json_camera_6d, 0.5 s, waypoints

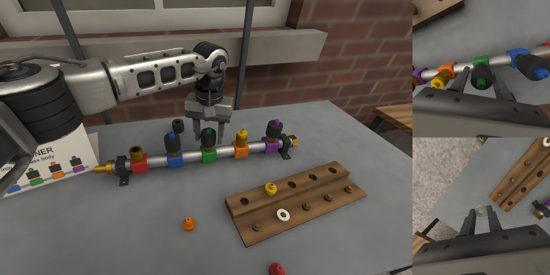R 437 47 342, 0 76 65, -94 -22 25, 25. L 7 -1 507, 0 76 65, -97 -15 18, 52. Base. Camera 1248, 0 -76 -65
{"right": {"position": [0.437, 0.047, 0.342], "rotation": [-0.337, 0.615, -0.713, -0.941, -0.222, 0.254], "gripper": 0.025}, "left": {"position": [0.007, -0.001, 0.507], "rotation": [-0.237, 0.632, -0.738, -0.972, -0.153, 0.181], "gripper": 0.052}, "base": [0.000, 0.000, 0.000]}

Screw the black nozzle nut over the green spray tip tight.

{"right": {"position": [0.437, 0.047, 0.342], "rotation": [-0.337, 0.615, -0.713, -0.941, -0.222, 0.254], "gripper": 0.023}, "left": {"position": [0.007, -0.001, 0.507], "rotation": [0.777, 0.410, -0.478, -0.630, 0.505, -0.590], "gripper": 0.052}, "base": [0.000, 0.000, 0.000]}
